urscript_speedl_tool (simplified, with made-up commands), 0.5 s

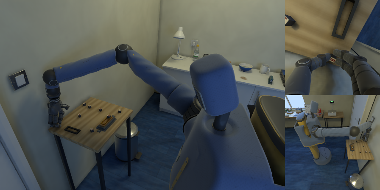R -538 830 935, -9 100 -1, -13 -2 -99, 9, tips 0 -16 175, 15 11 175, -15 19 178. Base. Camera 1658, 1 54 84, 100 -2 0

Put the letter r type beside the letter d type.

speedl(in_tool([0.079, -0.020, -0.124, 0.08, -0.28, 0.40]), a=5)
rq_move(255)
set_thumb([0.000, 0.000, 0.000])
set_index([0.000, 0.000, 0.000])
set_middle([0.000, 0.000, 0.000])
set_base([0.000, 0.000, -0.002])
